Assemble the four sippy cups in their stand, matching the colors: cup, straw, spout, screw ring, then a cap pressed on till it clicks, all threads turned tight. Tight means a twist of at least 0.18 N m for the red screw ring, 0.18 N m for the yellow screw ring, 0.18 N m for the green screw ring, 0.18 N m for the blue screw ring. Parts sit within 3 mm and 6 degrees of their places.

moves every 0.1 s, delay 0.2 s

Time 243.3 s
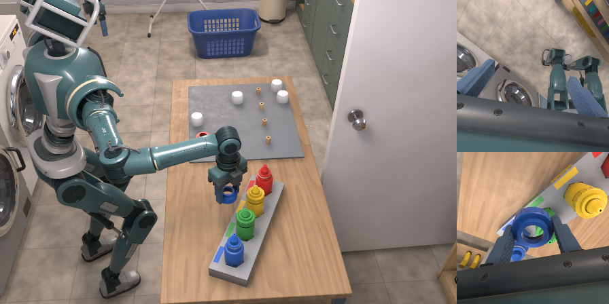C543 R498759477500600501575499567055e424716470 L361740699500600500556500417110e295718705

R509502453499495500500
R507504461499495500500
R505506473499495500500
R503505484500495500500
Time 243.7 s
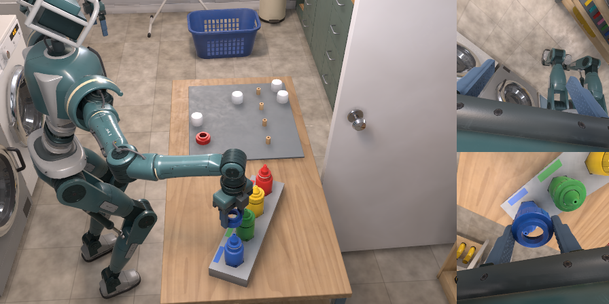C543 R502760456500600501570499572055e429718472 L361740698500600500556500417110e295718705

R502503493
hold
R501500500499500500500
hold
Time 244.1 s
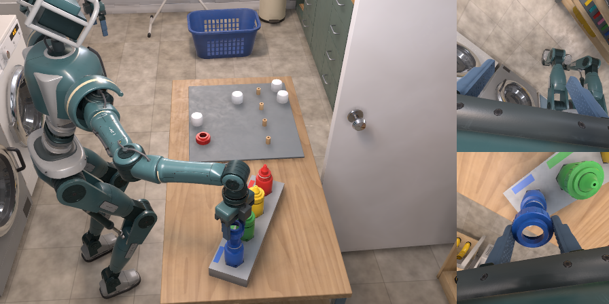C543 R503761450500600501566499575055e433719474 L361740699500600500556500417110e295718705

R500500501
hold
hold
R500504500501500499500
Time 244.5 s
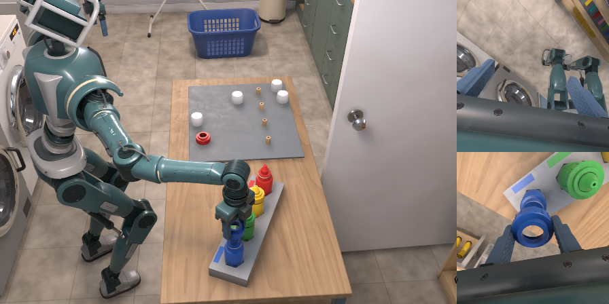C543 R503761450500600500566500575055e433719474 L361740699500600500556500417110e295718705

R500510501502500498500
R500515500502500498500
R500519500
R500523500
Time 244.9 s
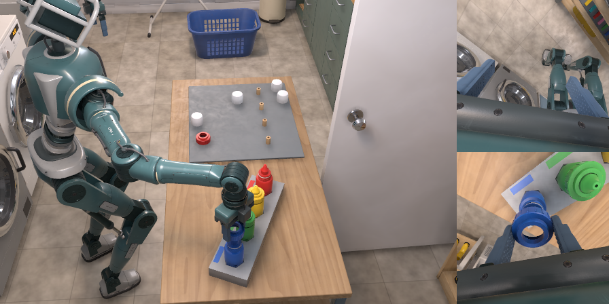C543 R503764450502600502566497575055e431719473 L361740699500600500556500417110e295718705

R500525500
R500520500
R500513500
R500506501
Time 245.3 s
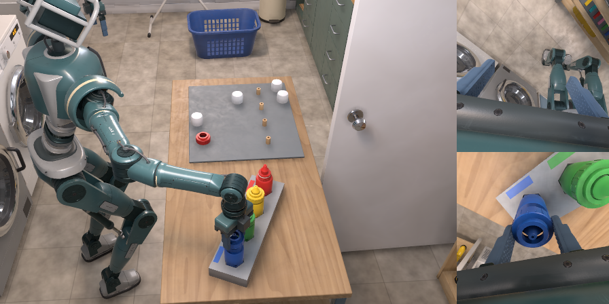C543 R503774450502600502566497575055e430719473 L361740699500600500556500417110e295718705

hold
hold
R500502501501511501500
R500502501501524500500
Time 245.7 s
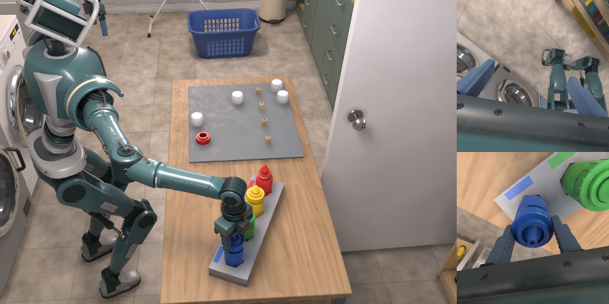C543 R503776450503600502566497575055e430719473 L361740699500600500556500417110e295718705

R500502501501538500500
R500502501501547500500
R501502501501552501500
R501502501501553501500e502504501
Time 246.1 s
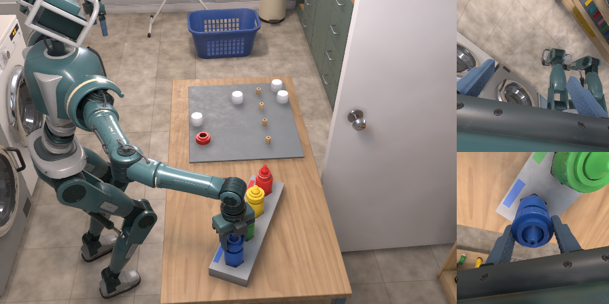C543 R503776450503600502590496543055e430718472 L361740699500600500556500417110e295718705

R500502502501553500500
R500502502501553500500
R501502501501553500500
R501502501501553500500
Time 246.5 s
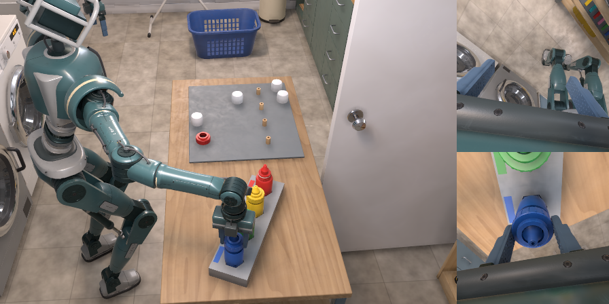C543 R503776450503600501595498469055e430719473 L361740699500600500556500417110e295718705

R501502502501553500500
R501502501501553500500
R501502501501553499500
R501502501501553499500e499503499
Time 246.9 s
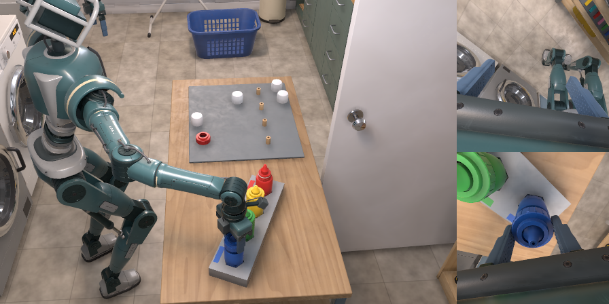C543 R503776450502600501547500411055e430718473 L361740699500600500556500417110e295718705

R501502501501553499500
R501502502501553500500
R501502501502553500500
R501502501502553499500
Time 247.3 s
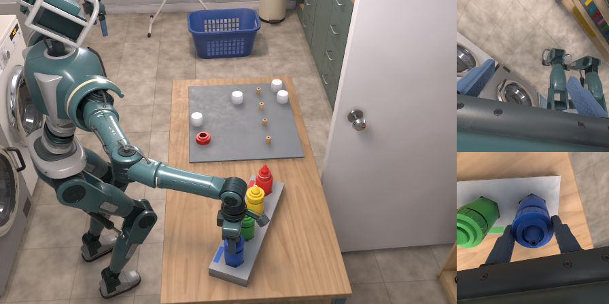C543 R503776450502600501472502404055e430719473 L361740699500600500556500417110e295718705

R501502502501553499500
R501502502501553499500
R502502501501553499500
R502502501501553499500
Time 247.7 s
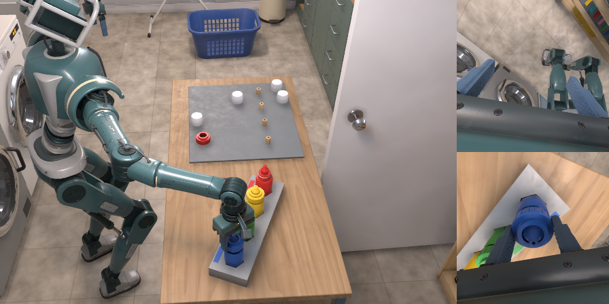C543 R503776450502600501413502450055e430718473 L361740699500600500556500417110e295718705

R502502501501553499500e499502500
R502502501501552499500
R502502501501544499500
R501502501501531499511
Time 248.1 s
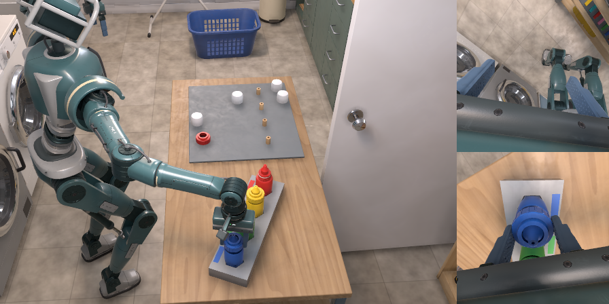C543 R503776450502600502403501524055e430718473 L361740699500600500556500417110e295718705

R501502500500509499500
R501501500500488500500
R500499500500467500500
R500499501500452500500
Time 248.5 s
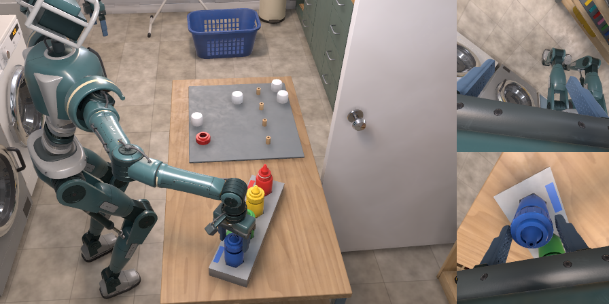C543 R503777450502600502415501552066e430718473 L361740699500600500556500417110e295718705

R500500500499445500500
R501500500499444500500e500504499
R500500500500444500500
R500500500500444500500
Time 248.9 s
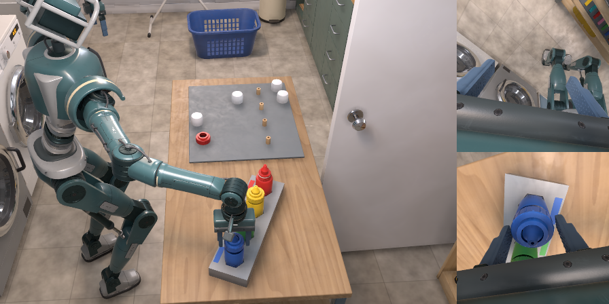C543 R503777450502600502401502486066e430718473 L361740699500600500556500417110e295718705

R500501499499445500500
R500500500500445500500
R500500501500444500500
R500500500500444500500
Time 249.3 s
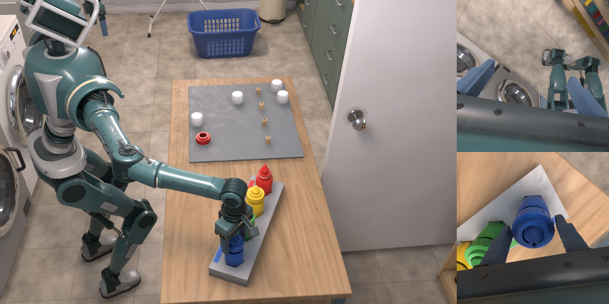C543 R503777450502600502441503419066e430718473 L361740699500600500556500417110e295718705

R500500499499444500500
R500500500499444500500
R500500500500444500500e499502500
R500500500500445500500
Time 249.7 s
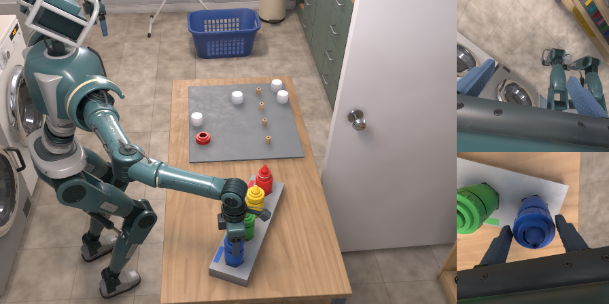C543 R503777450502600502519501402066e431718473 L361740699500600500556500417110e295718705

R500500500500445500500
R500500500499444500500
R500500500499444500500
R500500500500444500500e499502500
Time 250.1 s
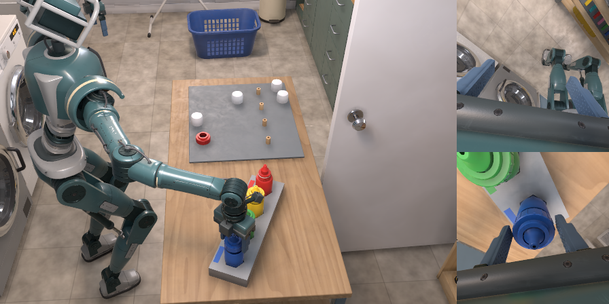C543 R503777450502600502584499446066e430718473 L361740699500600500556500417110e295718705

R500500500500444500500
R500500500499444500500
R500500500499445500500
R500500500500447500500
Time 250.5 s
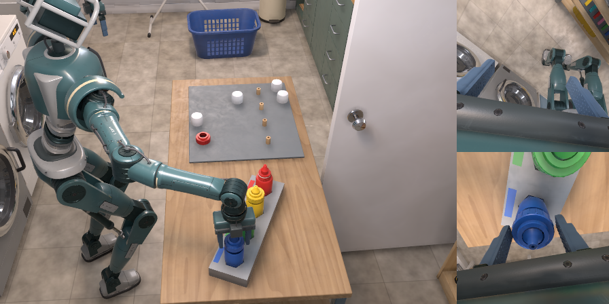C543 R503777450503600502597497524066e430719473 L361740699500600500556500417110e295718705

R500500500500458500500
R500500500500472500484
R500500500
R500500500500498500500
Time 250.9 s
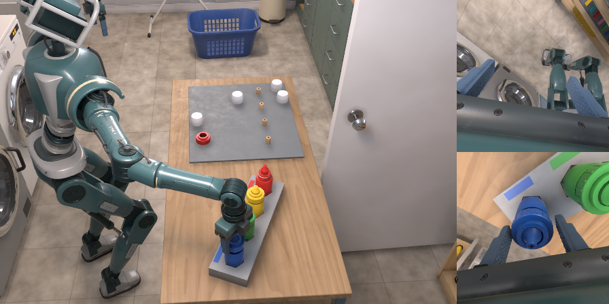C543 R503777450503600502560496580065e430718473 L361740699500600500556500417110e295718705

hold
hold
R500501500500513500500e500504499
R500501500500526500490
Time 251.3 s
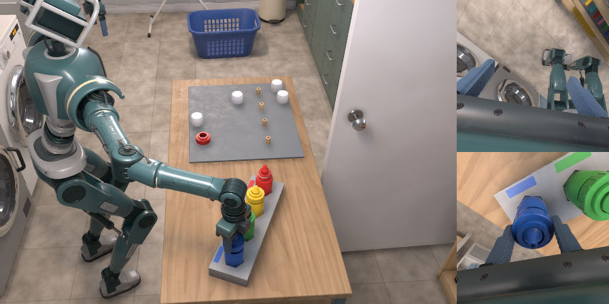C543 R503777450503600502556496583056e430718473 L361740699500600500556500417110e295718705

R500501500500539500500
R500501500500548501500
R500501500501553501500
R500501501501554500500
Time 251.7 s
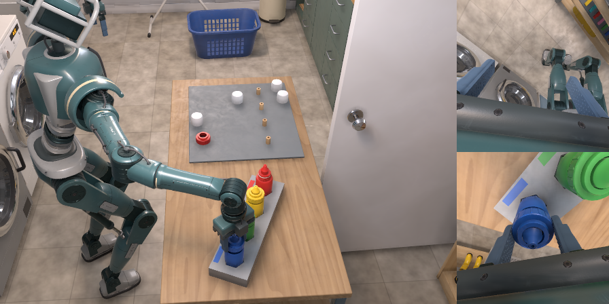C543 R503777450503600502585496552056e430719473 L361740699500600500556500417110e295718705

R500501501501554500500
R500501501501554500500
R500501501501554500500
R500501501501554500500e500502500
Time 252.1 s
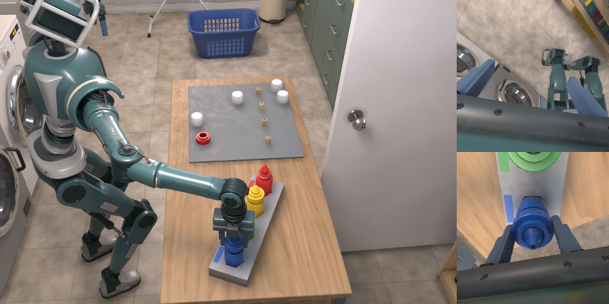C543 R503777450503600502597498477055e430718473 L361740699500600500556500417110e295718705

R500501501502554500500
R500501501502554500500
R500501501502554500500
R500501501502554500500
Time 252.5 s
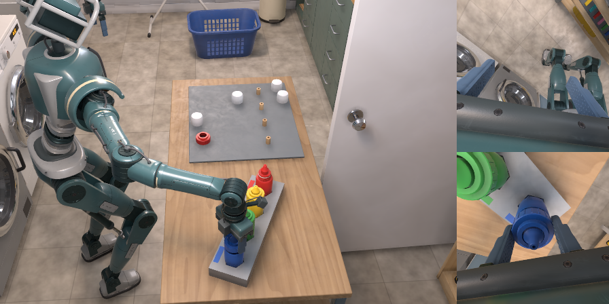C543 R503777450503600501552500415055e430718473 L361740699500600500556500417110e295718705

R500501502502554500500
R500501502502554500500e499502500
R500501502502554499500
R501501502502554499500
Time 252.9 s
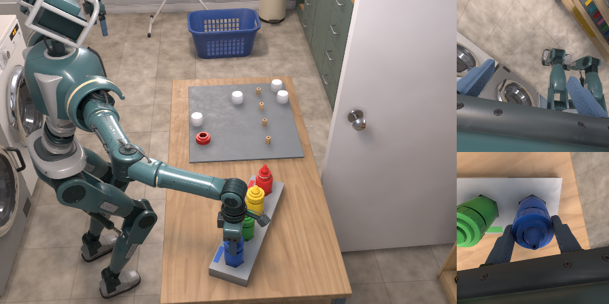C543 R503777450502600501477502403055e430718473 L361740699500600500556500417110e295718705

R501501502502554500500
R501501502502554500500
R501501502501554499500
R501501502501554499500e499502499
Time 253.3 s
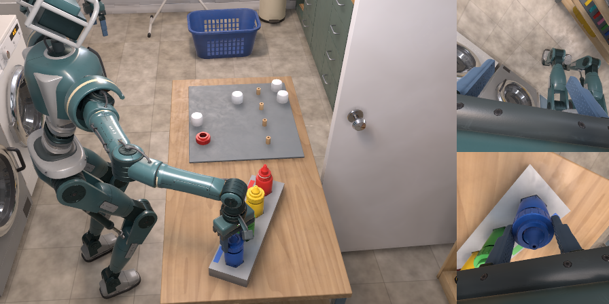C543 R503777450502600501415502448055e430718473 L361740699500600500556500417110e295718705

R502501501501554499500
R502502501501552499500
R501501501501544499500
R501501500501532499511
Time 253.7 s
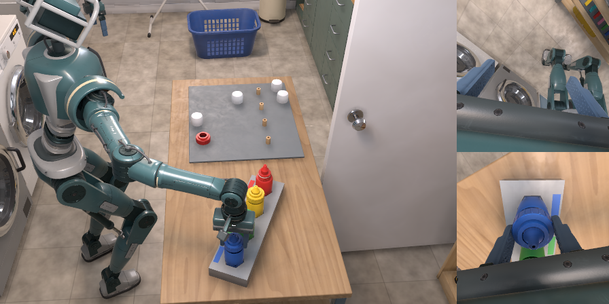C543 R503777450502600502403501523055e431718473 L361740699500600500556500417110e295718705

R501501500501510499500
R501501500500487500500
R500500499499466500500
R500500500499452500500
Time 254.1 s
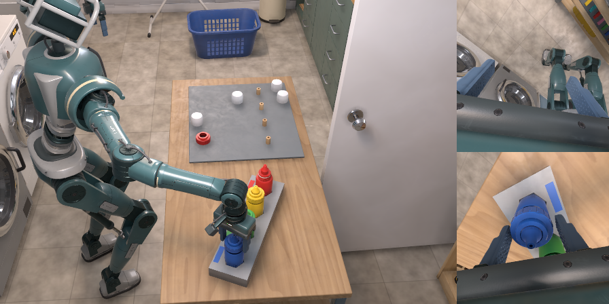C543 R503778450502600502415501553066e431718473 L361740699500600500556500417110e295718705

R500500500500446500500
R500500500500445500500e500504499
R500500500500445500500
R500500500500444500500
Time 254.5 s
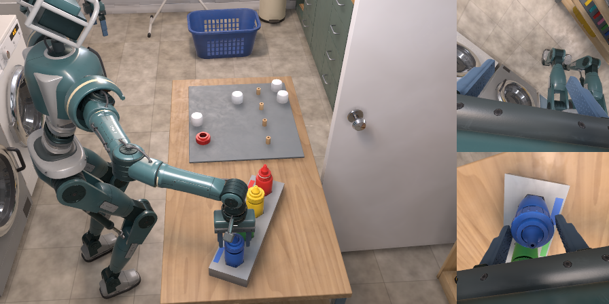C543 R503778450502600502401502487066e431718473 L361740699500600500556500417110e295718705

R499500499499444500500
R500500500499445500500
R500500500499445500500
R500500500500445500500
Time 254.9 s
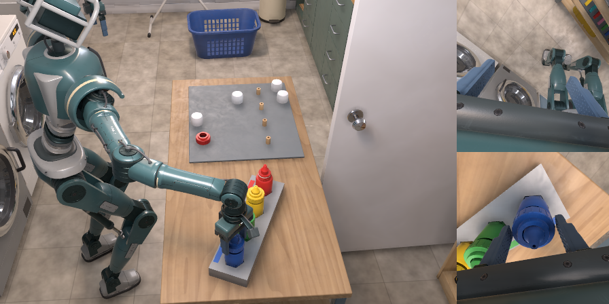C543 R503778450502600502441503419066e431718473 L361740699500600500556500417110e295718705

R500500500500445500500
R500500500500444500500
R500500500500444500500e499502500
R500500500500445500500
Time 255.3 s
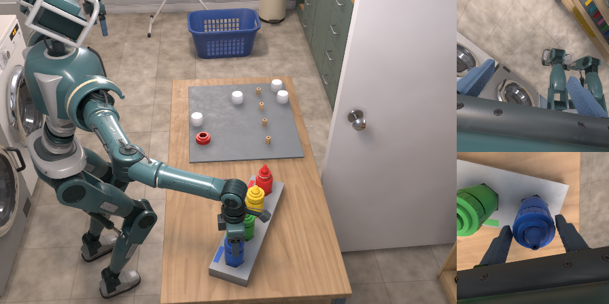C543 R503778450502600502517502402066e430718473 L361740699500600500556500417110e295718705

R500500500499445500500
R500500500499444500500
R500500500500444500500
R500500500500445500500e500504499
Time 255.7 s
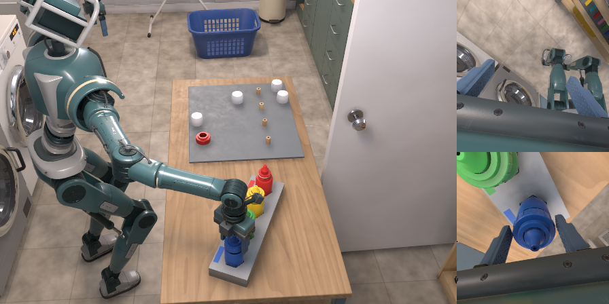C543 R503778450502600502583499445066e430718473 L361740699500600500556500417110e295718705

R500500500499445500500
R500500500499444500500
R500500500499444500500
R500500500500447500500
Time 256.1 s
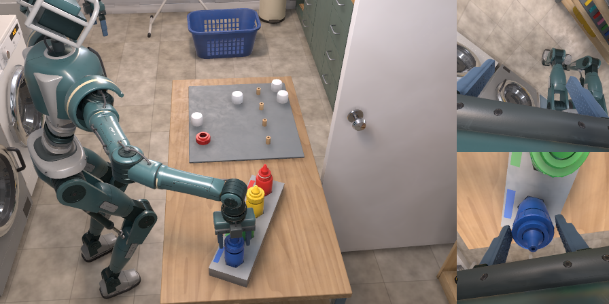C543 R503777450503600502598497522066e430719473 L361740699500600500556500417110e295718705

R500500500500458500500
R500500500500472500484
hold
R500500500500499500500
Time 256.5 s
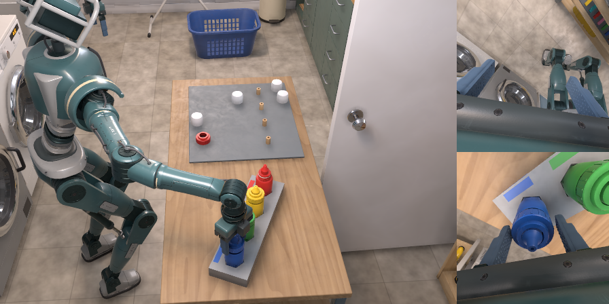C543 R503778450503600502562496578066e430719473 L361740699500600500556500417110e295718705

hold
hold
hold
R500500500500500500490
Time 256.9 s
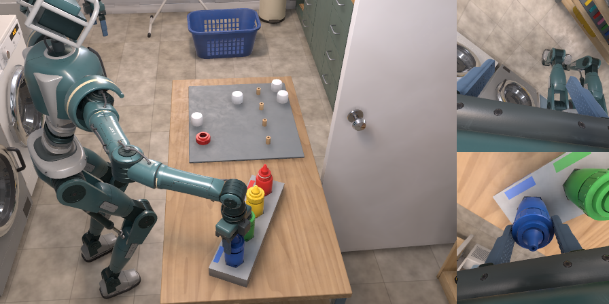C543 R503777450503600502558496581056e430719473 L361740699500600500556500417110e295718705

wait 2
R500500500500513500500
R500500500500527500500
R500500500500541500500
R500500500500551500500
R500501500501555500500e500502500
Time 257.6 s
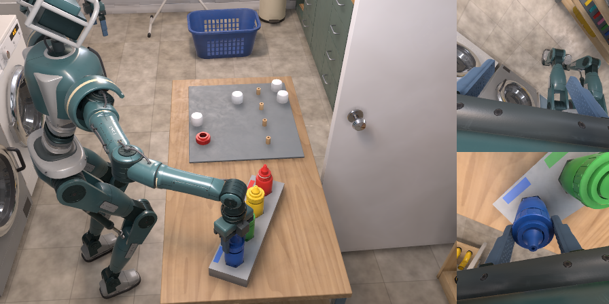C543 R503778450503600502577497564056e430719473 L361740699500600500556500417110e295718705

R500501500501556500500
R500500501501557501500
R500500501501557501500
R499500501501557500500
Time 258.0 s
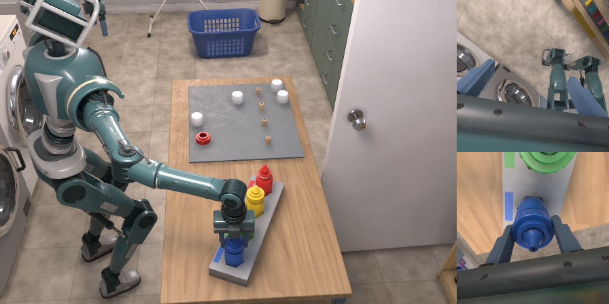C543 R503778450503600501599497489056e430719473 L361740698500600500556500417110e295718705

R499501501502557500500
R499501501502556500500e499502500
R500501502502556500500
R500501502502556500500
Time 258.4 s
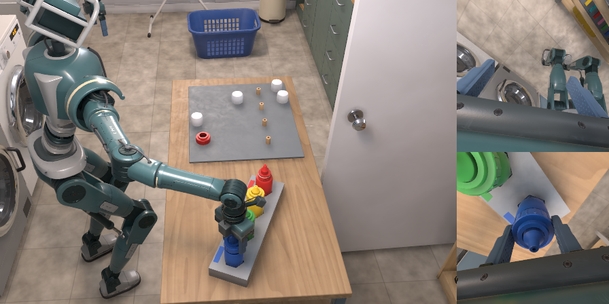C543 R503778450503600501559499419056e430718473 L361740699500600500556500417110e295718705

R500501502502557500500
R500501502502557500500
R501501502502555500500
R501501502502545500500e501504500
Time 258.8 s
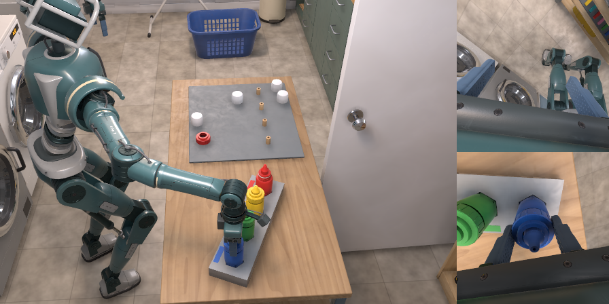C543 R503778450502600501481501402056e430718473 L361740699500600500556500417110e295718705

R501501502501533499500
R501501502501522499500
R501501502501514499500
R501501502501510499500
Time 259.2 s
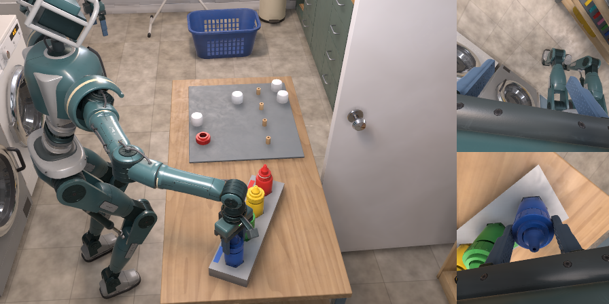C543 R503778450502600501429502429056e430719473 L361740699500600500556500417110e295718705

R501501502502509499500
R502501502502509499500
R502501502501509499500
R500500500500500500500
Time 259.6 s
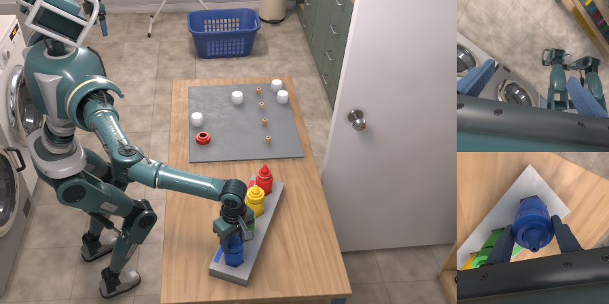C543 R503778450502600501420502441056e430718473 L361740699500600500556500417110e295718705

hold
hold
hold
hold
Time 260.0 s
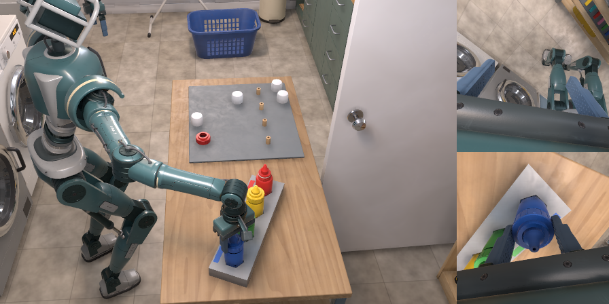C543 R503778450502600501419502442056e430718473 L361740699500600500556500417110e295718705

R500500500500500500513
hold
hold
hold
hold
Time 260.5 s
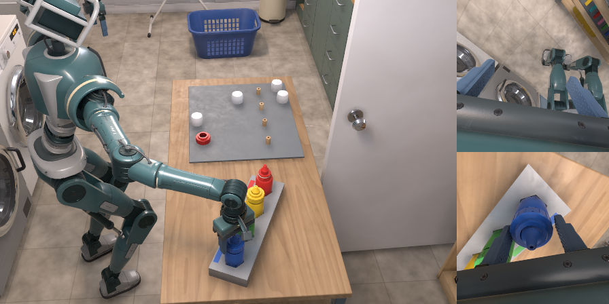C543 R503778450502600501419502442068e430718473 L361740699500600500556500417110e295718705

R500494500
R500485500500500500512
R500474501500495500500
R500464502500487500500
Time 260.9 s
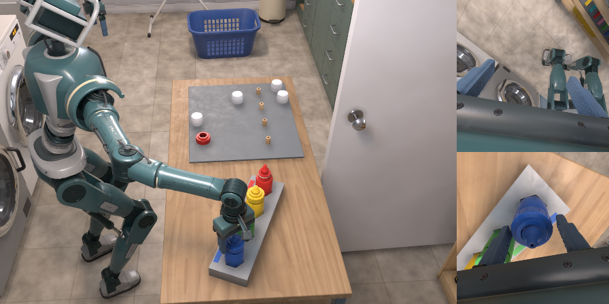C543 R503776450502600501419502442069e430718473 L361740699500600500556500417110e295718705

R498465511500482501500
R496475522500481501500
R494486535500480501500
R491494546500480500500
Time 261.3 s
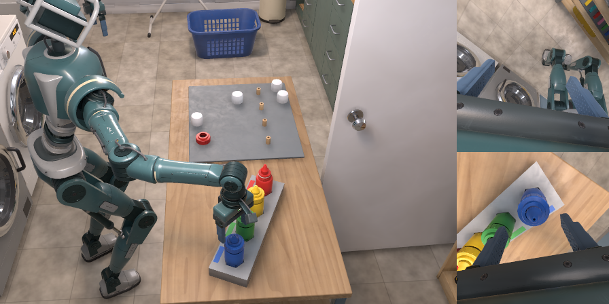C543 R502763453501600501431502427081e430717473 L361740699500600500556500417110e295718705

R489499554500481500500e483499493
R488501556501481501500
R488502556501480501500
R488503556501480501500
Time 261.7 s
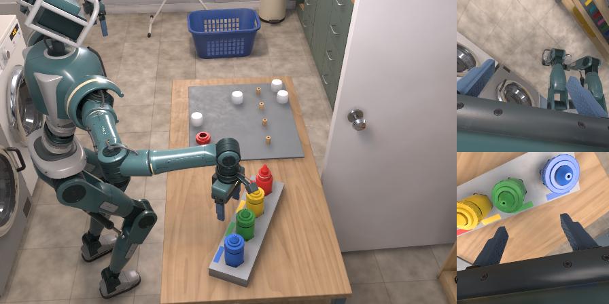C543 R498760473501600501455501411081e423715470 L361740699500600500556500417110e295718705

R488505556501481500500
R489510556501481500500
R489514555500480501500
R489516554500480501500
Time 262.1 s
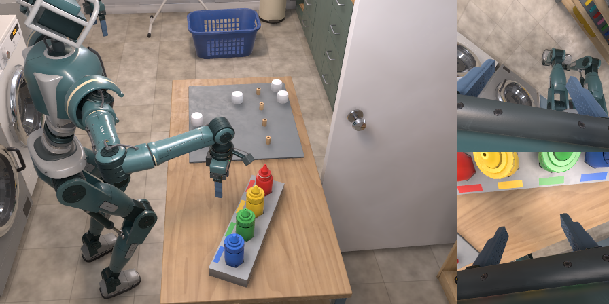C543 R493762496501600501482501402081e422715469 L361740699500600500556500417110e295718705

R489516554501481500500
R489516554501481500500
R489516553500480501500
R489516554500480501500
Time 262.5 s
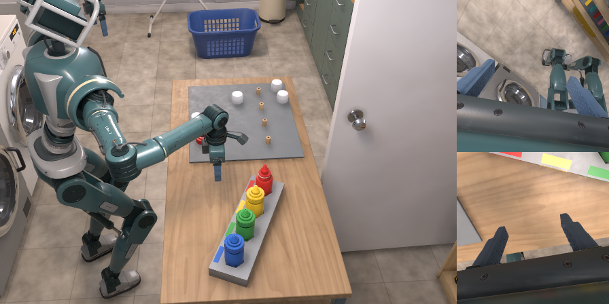C543 R488768519500600501511501401081e428717472 L361740699500600500556500417110e295718705

R489516554501481500500
R489516553501481500500
R489516553501480500500
R489516554500480500500e533517531
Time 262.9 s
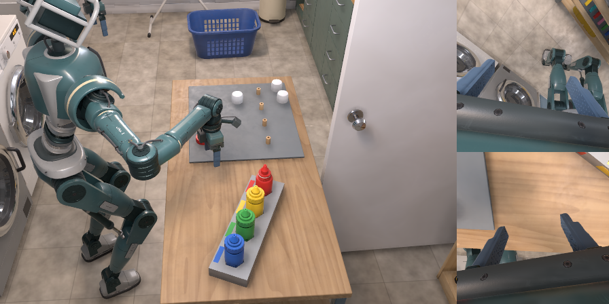C543 R483775542500600500539501408081e439722478 L361740699500600500556500417110e295718705

R489516554500481500500
R489515553500481500500
R488517553500481500500
R489516553501481500500
